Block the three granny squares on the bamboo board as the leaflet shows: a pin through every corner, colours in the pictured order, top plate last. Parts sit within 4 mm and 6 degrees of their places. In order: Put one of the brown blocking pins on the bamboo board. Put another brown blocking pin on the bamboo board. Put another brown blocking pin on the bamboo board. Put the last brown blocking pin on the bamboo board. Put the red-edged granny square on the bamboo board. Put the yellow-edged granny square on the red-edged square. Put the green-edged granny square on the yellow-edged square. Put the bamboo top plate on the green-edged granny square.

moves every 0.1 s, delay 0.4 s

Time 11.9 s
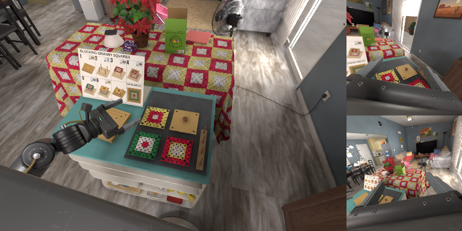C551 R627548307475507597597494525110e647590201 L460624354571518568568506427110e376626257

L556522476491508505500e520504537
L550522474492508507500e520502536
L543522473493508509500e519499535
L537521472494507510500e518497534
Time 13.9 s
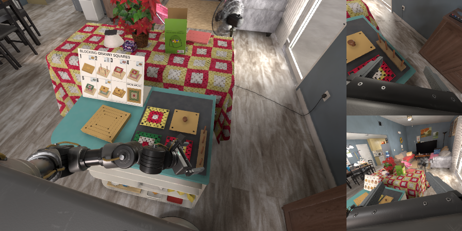C551 R627548307475507597596494526110e647590201 L520658322569564533543500410110e405628305

L515528505500500500460
L516530506500501500460
L516532506500501500460
L516531507500500500460
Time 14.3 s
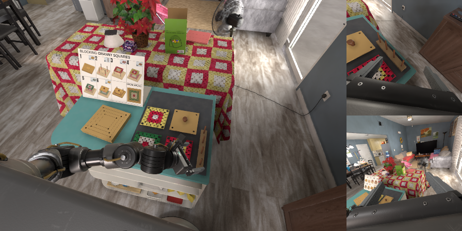C551 R627548307475507597596494526110e647590201 L522662324569565533543500410102e407630303

L514527506500500500472
L512523506
L511517505
L509513504
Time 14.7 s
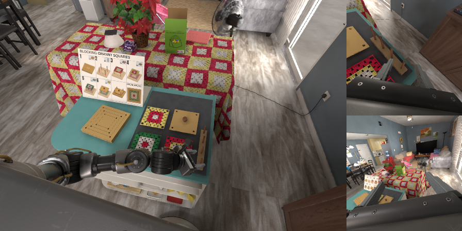C551 R627548307475507597596494526110e647590201 L527673326569565532542500409051e411633301

L508510503
L507509503
L505505502
hold
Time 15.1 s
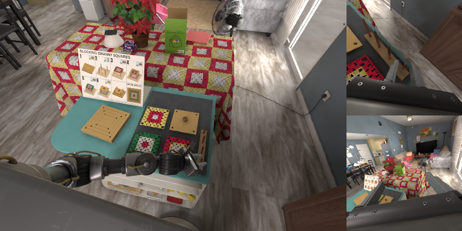C551 R627548307475507597596494526110e647590201 L533682328569564532542500409030e419635300

hold
L499500500500500500470
hold
hold
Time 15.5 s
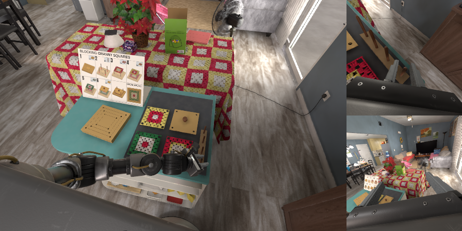C551 R627548307475507597596494526110e647590201 L535685329569565532542500409030e421636300

hold
hold
hold
hold
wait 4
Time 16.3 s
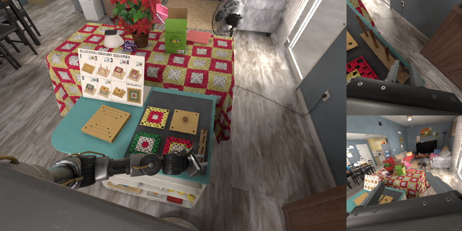C551 R627548307475507597596494526110e647590201 L535685329569565532542500409013e421636300

hold
L500494500
L500489500
L500485501
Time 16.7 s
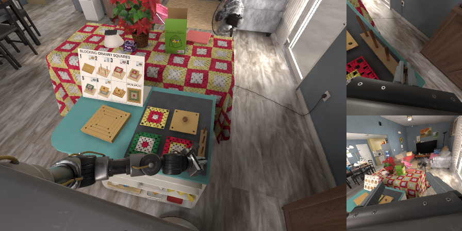C551 R627548307475507597596494526110e647590201 L535685329569565532542500409006e421636300

L500484501500499500500
L497478502500497499500
L491473506500494500500
L476475515500491500500
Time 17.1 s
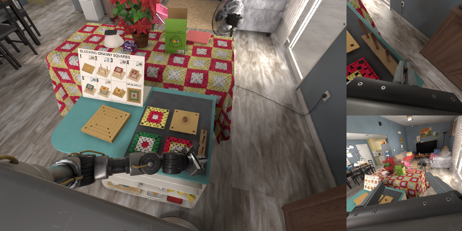C551 R627548307475507597596494526110e647590201 L535681329569565533542500409007e421635301

L462481525500488500500
L453491529500488500500
L450496531500489500500
L450499531500489500500
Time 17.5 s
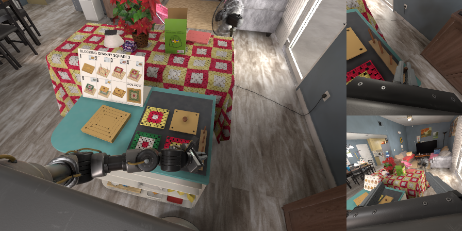C551 R627548307475507597596494526110e647590201 L533673331567564536548500412007e419634302

L450500532500489500500
L450500532501489500500
L450500531501490500500
L449500531500489500500
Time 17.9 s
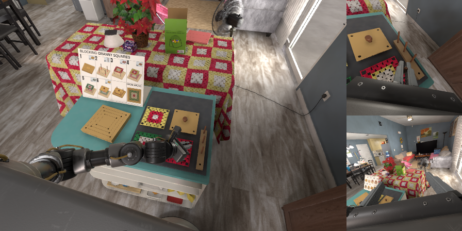C551 R627548307475507597596494526110e647590201 L512669344560564548562500422007e403628302

L449500531500489500500
L450500531500489500500
L450500532500490500500
L449500532500489500500
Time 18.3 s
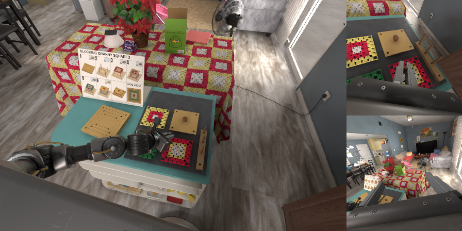C551 R627548307475507597596494526110e647590201 L491669357552564556573500432007e389622301

L449500531500489500500
L449501530500489501500
L449500530500490501500
L450500530500490500500
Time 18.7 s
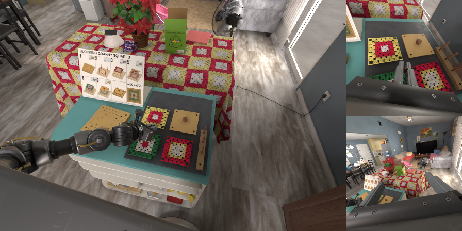C551 R627548307475507597596494526110e647590201 L473669368545564562582500442007e382616301

L449500531500489500500
L449500531500489500500
L449499531501489501500
L449499530500489500500
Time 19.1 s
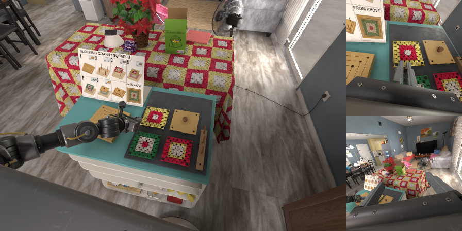C551 R627548307475507597596494526110e647590201 L450669382533564569590500456007e373608300

L450500529500489500500
L448499531500489500500
L449500530500490501500
L449501530500489501500
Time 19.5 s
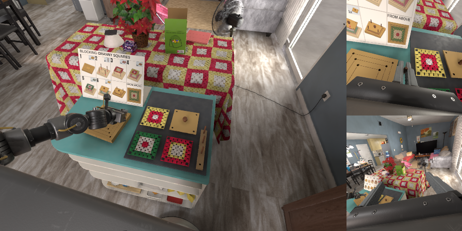C551 R627548307475507597596494526110e647590201 L430669394523564573596500471007e370603301

L450503529500489500500
L457511524500491500500
L467518519500493500500
L480521511500495501500
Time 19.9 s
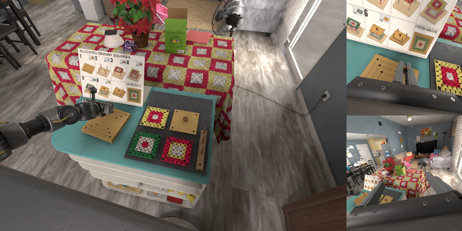C551 R627548307475507597596494526110e647590201 L409669407511564576599500485007e370601303

L491518505
L498511501
hold
hold
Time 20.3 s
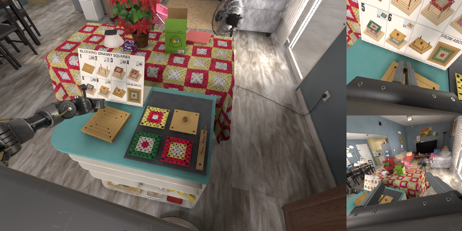C551 R627548307475507597596494526110e647590201 L395675415504565576600500495007e375604307

hold
hold
hold
hold
L499500499
